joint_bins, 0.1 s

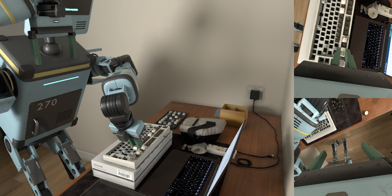R joints 157 32 -78 95 -53 115 -105, 400 -150 1215, 1 0 -100, 0 -100 0, 110. L joints 128 -12 -111 49 -82 105 156, 566 15 895, -5 49 -87, 99 14 3, 16. Torso joints 362. Base. Camera 1073 -561 1319, -59 75 -31, 79 61 -2

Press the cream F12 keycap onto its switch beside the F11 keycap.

127 128 128 129 128 127 128 255 124 127 131 125 123 129 127 32 129 128 128 128
